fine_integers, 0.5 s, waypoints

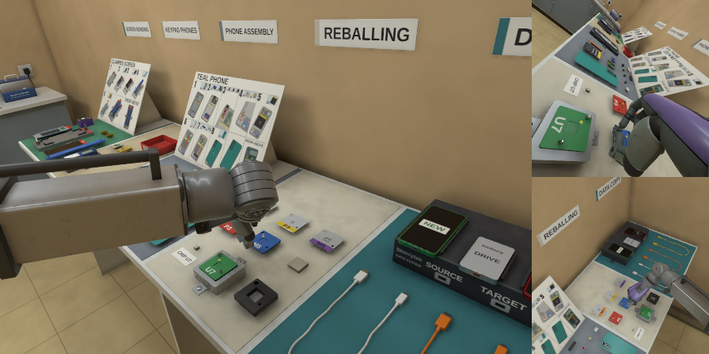R 721 -35 49, 12 7 -99, 23 97 9, 0, tips 18 36 104, 19 58 104, 7 32 73, -8 29 66, -17 30 59. Base. Camera 482 -550 491, 45 76 -47, 84 -54 -8
72096,-3540,4914,3597,30050,1224,0,1790,3592,10441,1944,5847,10383,661,3235,7295,-759,2923,6628,-1715,3037,5932,0,0,0

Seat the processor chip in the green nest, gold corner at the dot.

66524,-4709,4307,-2278,30132,1832,0,1878,3995,10205,2015,5368,10107,657,3232,7278,-785,2930,6493,-1652,3068,6073,23,17,0
